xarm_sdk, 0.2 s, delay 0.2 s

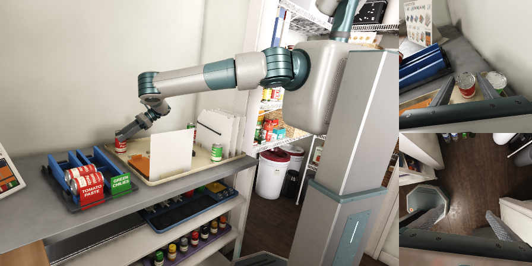R 278 -498 143, 0 0 -100, 0 -100 0, 128. L 593 669 86, -5 82 -57, 100 6 1, 66. Base. Camera -527 752 467, 87 -40 -29, -39 -92 10
right.set_servo_cartesian([277.9, -497.6, 142.9, -179.9, 0.1, 0.0])
right.set_gripper_position(850)
left.set_servo_cartesian([592.6, 668.7, 86.1, 179.5, -55.3, 94.1])
left.set_gripper_position(439)
base.move(0.0, 0.0, 0.0)

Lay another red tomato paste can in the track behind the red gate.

right.set_servo_cartesian([278.1, -497.6, 142.8, -179.9, 0.1, 0.0])
left.set_servo_cartesian([592.7, 668.4, 58.7, 179.4, -55.2, 94.0])
base.move(0.0, -0.1, 0.0)
